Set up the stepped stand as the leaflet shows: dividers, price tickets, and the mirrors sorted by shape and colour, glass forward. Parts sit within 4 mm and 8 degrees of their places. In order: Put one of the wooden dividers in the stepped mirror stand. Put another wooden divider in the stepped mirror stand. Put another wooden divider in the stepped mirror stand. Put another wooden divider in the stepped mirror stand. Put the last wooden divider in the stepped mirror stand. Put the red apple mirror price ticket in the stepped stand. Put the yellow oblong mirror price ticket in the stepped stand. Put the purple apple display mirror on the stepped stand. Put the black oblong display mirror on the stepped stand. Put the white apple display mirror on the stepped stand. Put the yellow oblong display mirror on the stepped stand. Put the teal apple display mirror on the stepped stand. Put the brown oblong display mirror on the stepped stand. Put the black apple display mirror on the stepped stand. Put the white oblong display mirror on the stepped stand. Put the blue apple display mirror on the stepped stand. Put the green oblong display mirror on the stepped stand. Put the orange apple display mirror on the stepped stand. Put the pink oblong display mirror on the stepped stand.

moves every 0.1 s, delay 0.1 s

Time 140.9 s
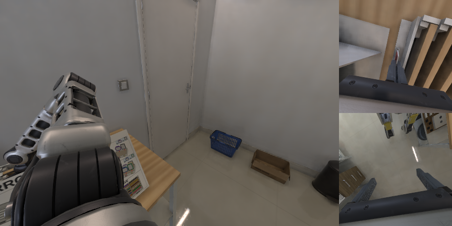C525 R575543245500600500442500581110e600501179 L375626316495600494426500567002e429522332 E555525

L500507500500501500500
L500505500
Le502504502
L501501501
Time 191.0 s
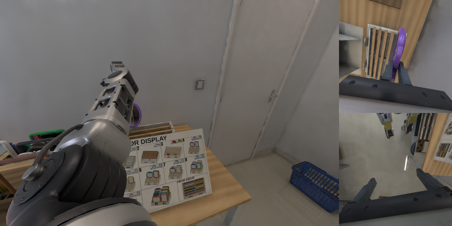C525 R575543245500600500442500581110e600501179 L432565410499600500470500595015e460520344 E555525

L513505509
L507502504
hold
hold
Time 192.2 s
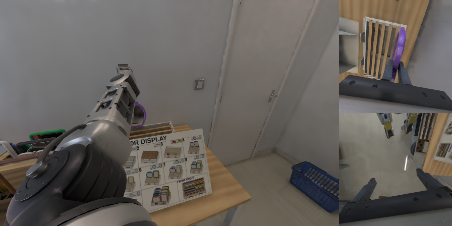C525 R575543245500600500442500581110e600502179 L436568414499600503470497595015e462523345 E555525

L498509502
L499506503502500500500
L499504504
L500505503
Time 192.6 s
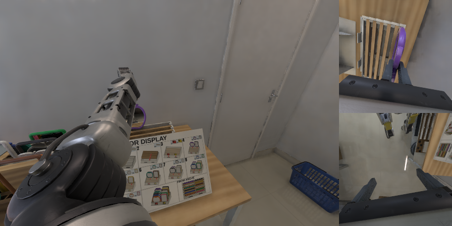C525 R575543245500600500442500581110e600502179 L436572415499600504470496595015e462525345 E555525

L498510501
L499515501
L500518501500500500500
L501518501499500500500
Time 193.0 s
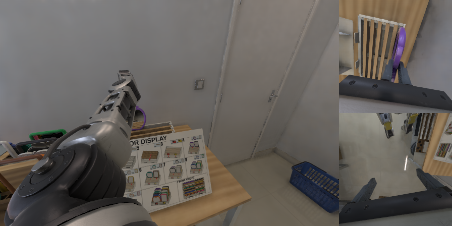C525 R575543245500600500442500581110e600502179 L436577416499600504470495595015e461527346 E555525

L500517500
L499514499
L500509500
L500504500
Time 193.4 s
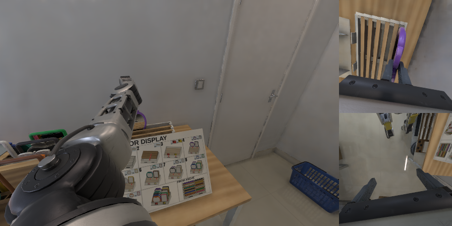C525 R575543245500600500442500581110e600501179 L436584416499600504470496595015e462531346 E555525

hold
hold
hold
L500502500499500500510
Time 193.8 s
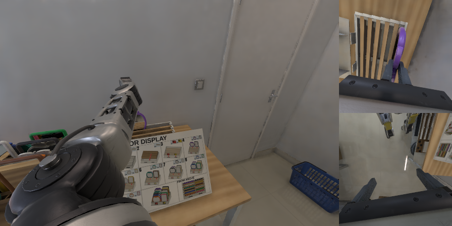C525 R575543245500600500442500581110e600502179 L436585416499600504470496595015e462531346 E555525

L500502500499500500506
L500502500
hold
hold
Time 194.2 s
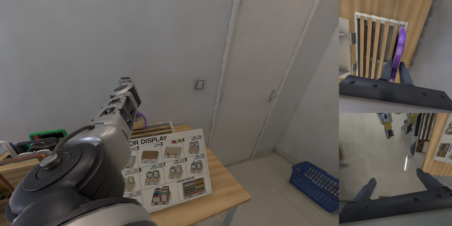C525 R575543245500600500442500581110e600502179 L436585416499600503470497595021e461532346 E555525

hold
hold
L500490500501500500500
L500480500
L501472500501500500500
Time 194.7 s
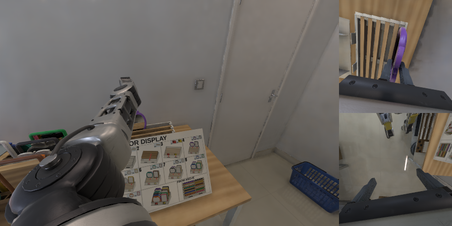C525 R575543245500600500442500581110e600501179 L436584416499600503470496595021e461531346 E555525

L499470498501500501500
L498473493500500500500
L496480486499500499500
L489489479
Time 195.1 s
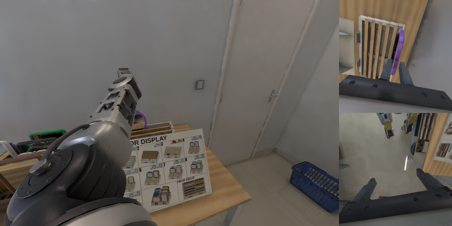C525 R575543245500600500442500581110e600501179 L435572414499600505470495595021e463524345 E555525

L482495474499500500500
L481498476
L484499482
L491500490
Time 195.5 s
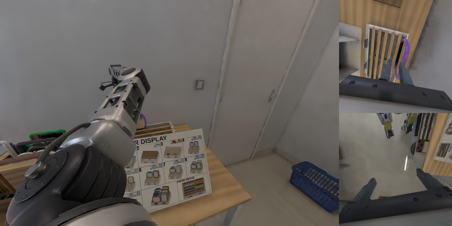C525 R575543245500600500442500581110e600501179 L429568405499600503470497595021e471518344 E555525

hold
hold
hold
hold
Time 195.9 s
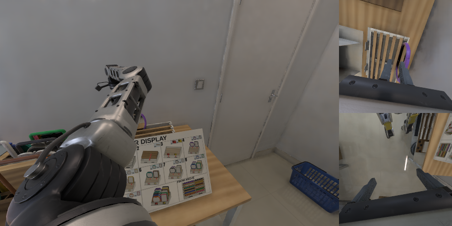C525 R575543245500600500442500581110e600501179 L427568402499600503470497595021e472517344 E555525

B493500498
B481500495
B467500492
B455500489
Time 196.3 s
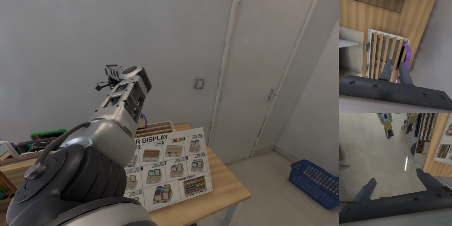C525 R575543245500600500442500581110e601501180 L427568402499600503470497595021e472517344 E555525

B446501486
B440501484
B438501483
B438501484
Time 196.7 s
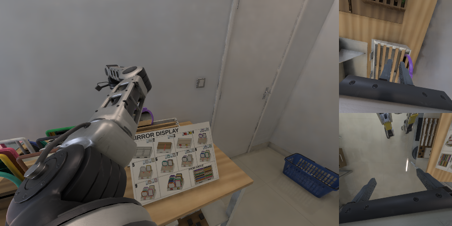C525 R575543245500600500442500581110e603502182 L427568402499600503470497595021e474517346 E555525

B441501485
B448501486
B457501488
B469500492
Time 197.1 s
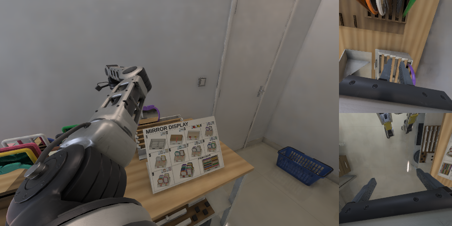C525 R575543245500600500442500581110e603502181 L427568402499600503470497595021e474517345 E555525

B482500496
hold
hold
hold
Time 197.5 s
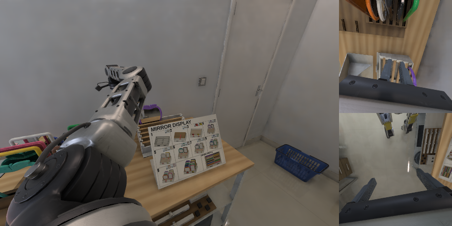C525 R575543245500600500442500581110e600502179 L427568402499600503470497595021e472517344 E555525

hold
hold
hold
hold
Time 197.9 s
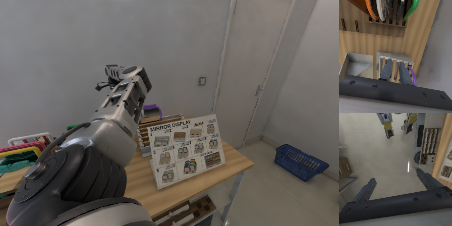C525 R575543245500600500442500581110e600502179 L427568402499600503470497595021e472517344 E555525

L491501494
L481501487500499500500
L470502480499498500500
L462503475499497500500
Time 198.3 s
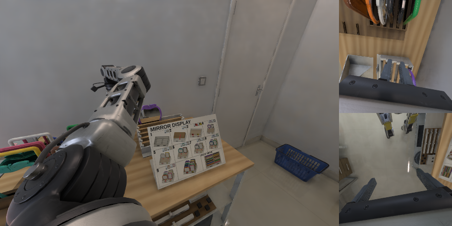C525 R575543245500600500442500581110e600502179 L422568399499600503469497595021e471517344 E555525

L457504471499497500500
L456504470499497499505
L456504470499496499500
L456504470499496500500
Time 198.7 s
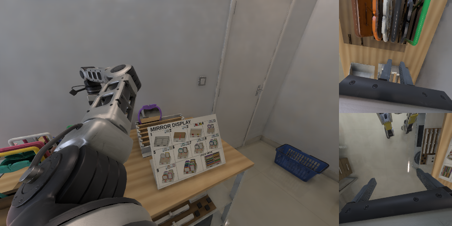C525 R575543245500600500442500581110e600502179 L404570386500600501465499594026e463516343 E555525

L456504471500497500500
L458503472500497500500
L463503475499497500500
L469503479499498501500
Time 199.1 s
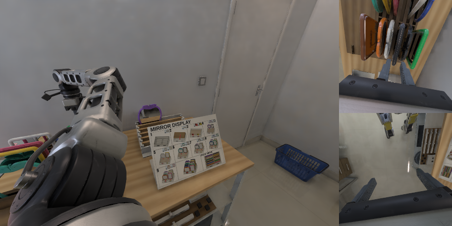C525 R575543245500600500442500581110e600502179 L385571373501600501460500592026e451517341 E555525

L477502485
L485501490500499500500
L493501495
hold
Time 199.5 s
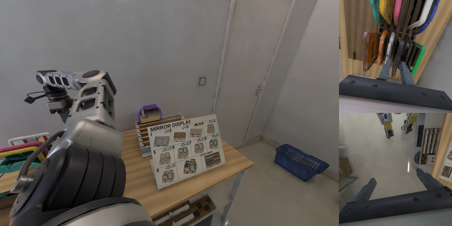C525 R575543245500600500442500581110e600502179 L377572367501600500458500591026e443520339 E555525

hold
hold
hold
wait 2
L503507504
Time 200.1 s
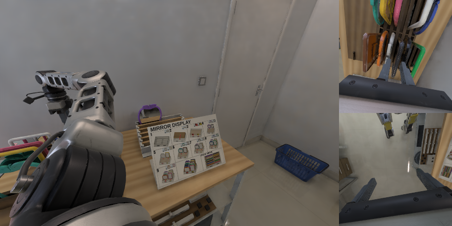C525 R575543245500600500442500581110e600502179 L377572367500600500458500591026e443520339 E555525

L506516508
L507522510
L507523510499500501500
L504522506
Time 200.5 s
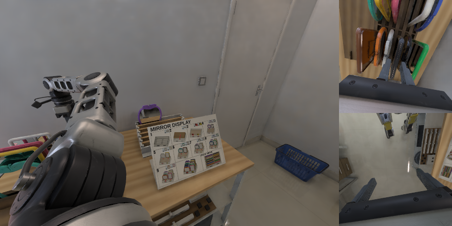C525 R575543245500600500442500581110e600502179 L379579370500600500458500591026e444521340 E555525

L502520502500500500500
L500517500
L500513500
L500508500
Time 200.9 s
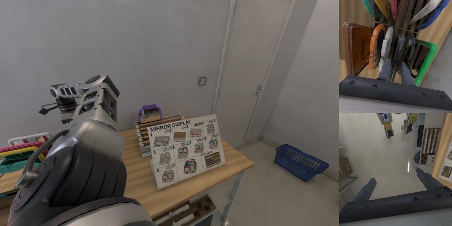C525 R575543245500600500442500581110e600502179 L380587372500600500459500591026e444523341 E555525

hold
hold
L500499500500500500474
hold
L500500500
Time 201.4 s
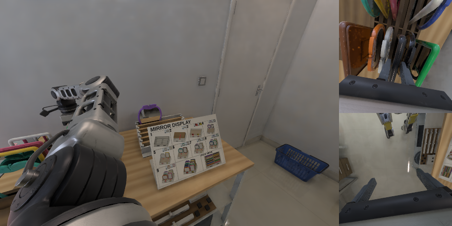C525 R575543245500600500442500581110e600502179 L380589372500600500458500591026e444524341 E555525

hold
hold
hold
L500490500
L500478500
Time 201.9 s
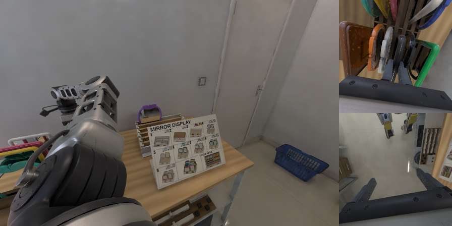C525 R575543245500600500442500581110e600502179 L380588372500600500458500591015e444524341 E555525

L501466500
L501459499501500501500
L501453497502500501500
L502450495503500501500
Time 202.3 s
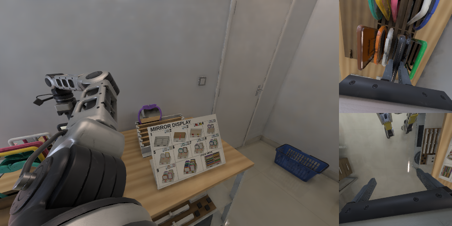C525 R575543245500600500442500581110e600502179 L380573371499600501459499591015e445520340 E555525

L503448494504500502500
L503448494504500502500
L503448493504500502500
L503449493503500502500
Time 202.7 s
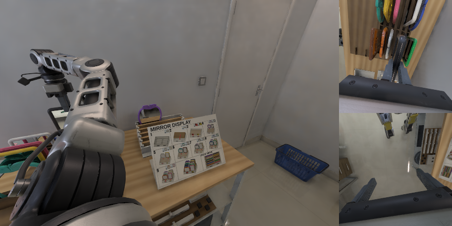C525 R575543245500600500442500581110e600502179 L381551369497600506459493591015e448512338 E555525

L503452494503500502500
L502457495503500501500
L501466496503500501500
L501476496502500501500
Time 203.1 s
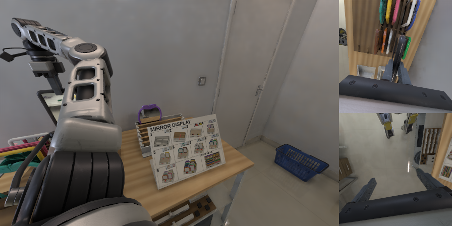C525 R575543245500600500442500581110e600502179 L382531366495599511459488590015e447503333 E555525

L501487498
hold
hold
hold
B505500496
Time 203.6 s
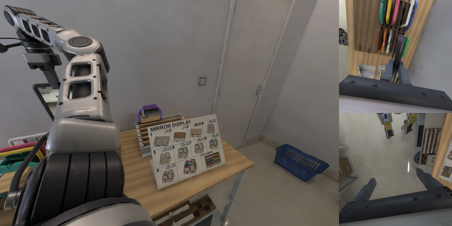C525 R575543245500600500442500581110e600501179 L383527365494599512459487590015e446500331 E555525

B517500483
B533499467
L505499503 B543498457
R504502501 B543498457
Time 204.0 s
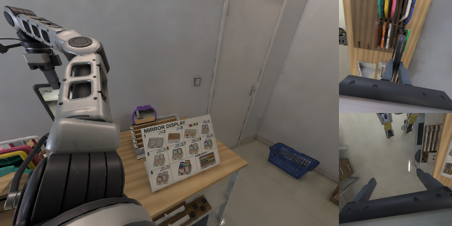C525 R575543245500600500442500581110e601502179 L383527366495599512459487590015e447500332 E555525

B532499467
B516500484
R496498498 L495500497 B507500499
B512500506
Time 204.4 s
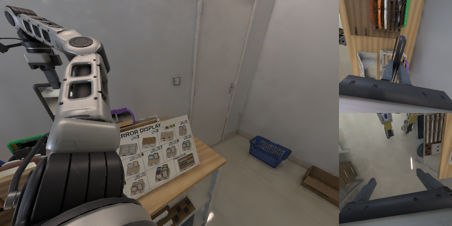C525 R575544245499600500441500581110e599502178 L382527366494599512459487590015e446500331 E555525

B524500509
B537500511
L504499502 B548501514
B556501516
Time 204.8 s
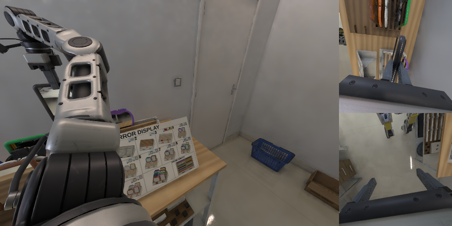C525 R575543245500600500442500581110e600502179 L382527366495599512459487590015e446500331 E555525

B561501518
B565501519
B567501519
B567501519
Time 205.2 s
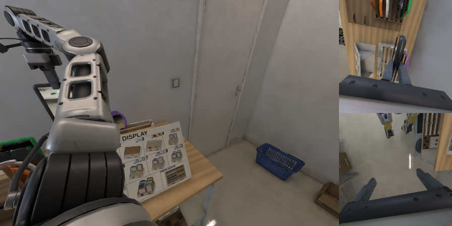C525 R575543245500600500442500581110e600502179 L383527365494599512459487590015e446500331 E555525

B565501519
B560501518
B554501516
B546501514
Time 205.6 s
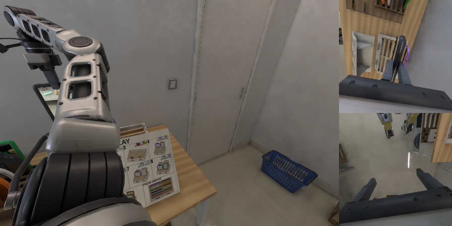C525 R575543245500600500442500581110e600501179 L383527365494599512459487590015e446500331 E555525

B537501511
B527500508
B515500505
hold
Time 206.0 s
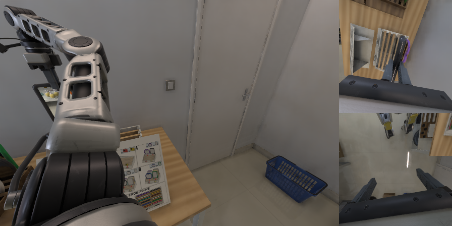C525 R575543245500600500442500581110e600501178 L382527365494599512459487590015e446500331 E555525

hold
hold
hold
hold
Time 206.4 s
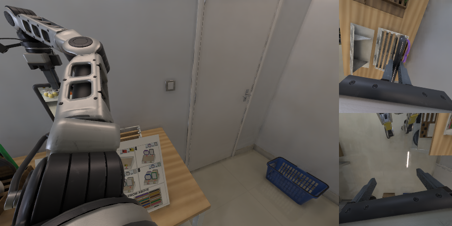C525 R575543245500600500441500581110e600502179 L383527365494599512459487590015e447500331 E555525

hold
hold
L507504506
L517509513499500500500
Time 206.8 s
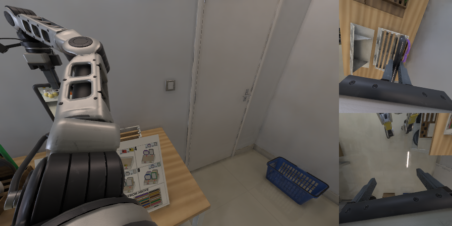C525 R575543245500600500442500581110e600502179 L383527365494599512459487590015e447500331 E555525

L528513519498501499500
L536517521497501499500e530505511
L542520521497501499500e536505511
L545520520498501499500
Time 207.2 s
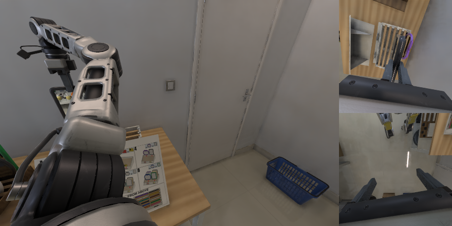C525 R575543245500600500442500581110e600501179 L393533373495599510459489591015e456502336 E555525

L545520521498501498500
L543520523497501498500
L539520528497501498500
L534520533498501499500
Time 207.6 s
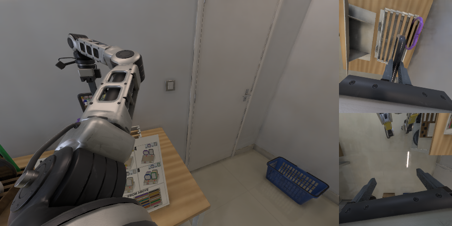C525 R575543245500600500442500581110e600502179 L412542382497600506461494592015e470507340 E555525

L525520538498501499500
L515519541498501499500
L506517536
L502514529501501499500
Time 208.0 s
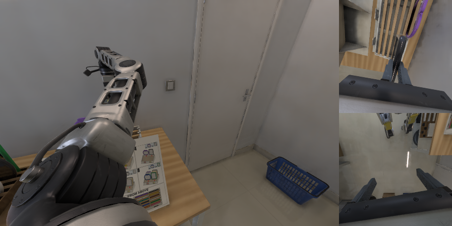C525 R575543245500600500442500581110e600502179 L423550398498600501462498592015e467513342 E555525

L500510520503501500500
L500507512503500500500
L500503506
L500501502501500500500
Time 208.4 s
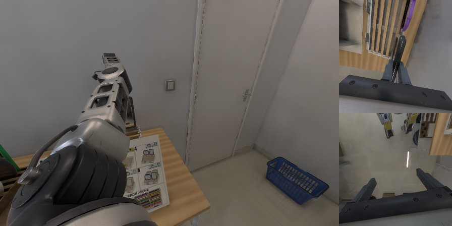C525 R575543245500600500442500581110e600502179 L424556408498600504462496593015e455518342 E555525

hold
hold
hold
L499499499
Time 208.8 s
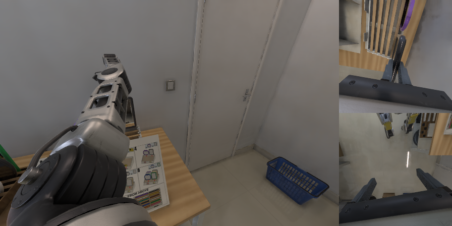C525 R575543245500600500442500581110e600502179 L424556408498600505462495593015e455518342 E555525

hold
L500499500
hold
hold
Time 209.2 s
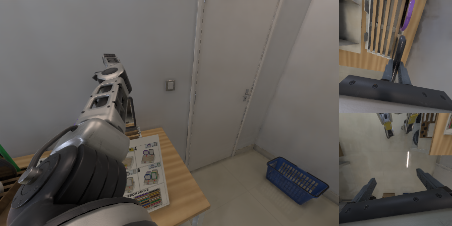C525 R575543245500600500442500581110e600502179 L424556408498600505463495593015e455518342 E555525

hold
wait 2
L500499499
hold
hold
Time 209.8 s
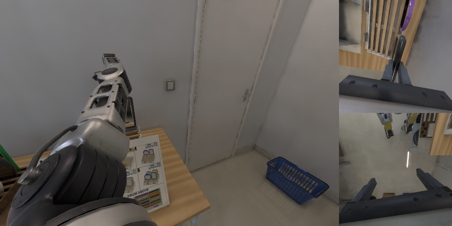C525 R575543245500600500442500581110e600502179 L424556408498600505462495593015e456518342 E555525

hold
L499504501
L499509503
L498511503
L498509502
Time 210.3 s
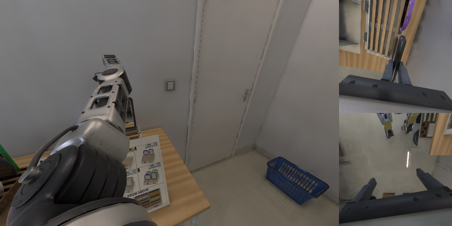C525 R575543245500600500442500581110e600502179 L423558408498600505463495593015e455519343 E555525

L499506503501500501500
L499504504502500501500
L499506503
L499509502500500500500
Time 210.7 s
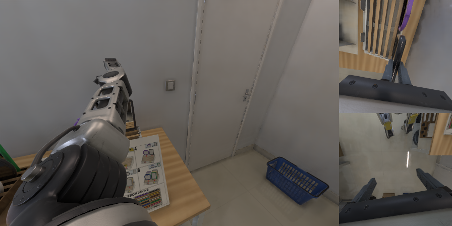C525 R575543245500600500442500581110e600502179 L423561410497600506463494592015e455521343 E555525

L499514502
L500518501499500499500
L500519501
L499517501499500500500
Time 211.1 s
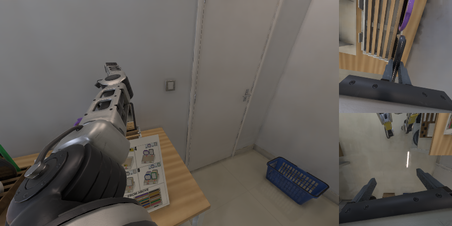C525 R575543245500600500442500581110e600502179 L423567410498600505462495593015e455524344 E555525

L500513500
L500509500
hold
hold
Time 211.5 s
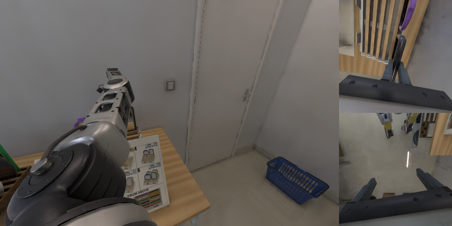C525 R575543245500600500442500581110e600502179 L422573411498600504463495593015e456527345 E555525

hold
L500502500499500499511
hold
hold
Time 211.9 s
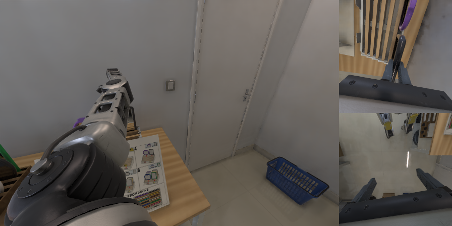C525 R575543245500600500442500581110e600502179 L422573411499600504462496593026e455527345 E555525

hold
hold
hold
hold
L500491500501500501500
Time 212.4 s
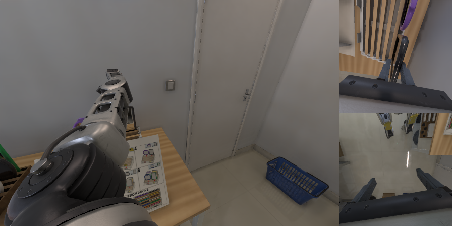C525 R575543245500600500442500581110e600502179 L422573411499600503462497593026e455527344 E555525

L500482500
L501475499501500501500
L499475496501500500500
L498479490500500500500
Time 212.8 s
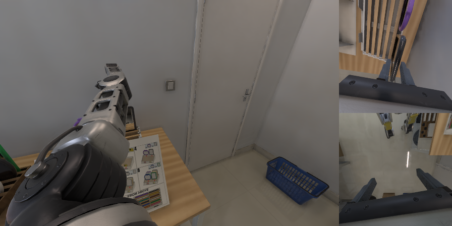C525 R575543245500600500442500581110e600502179 L422565410498600505462495593026e455524344 E555525

L495487483498500500500
L490493477
L484497474
L484499478
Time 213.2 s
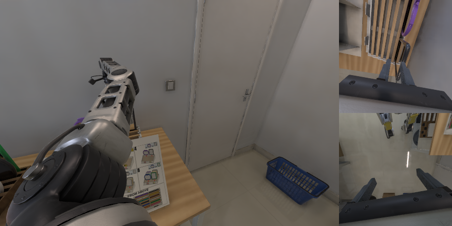C525 R575543245500600500442500581110e600502179 L419560402498600504462496593026e462519344 E555525

L487499484
L492500491
hold
L500500500
